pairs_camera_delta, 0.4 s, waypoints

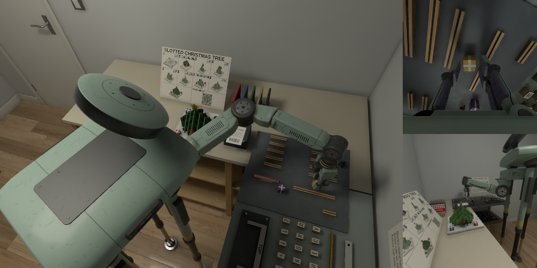R 505 205 1128, 9 63 77, -1 77 -63, 38. Base. Camera 1097, -9 -63 -77

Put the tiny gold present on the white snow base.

position x=+1 y=+6 z=+8 | base forward=+0 left=+0 turn_left=+0.0
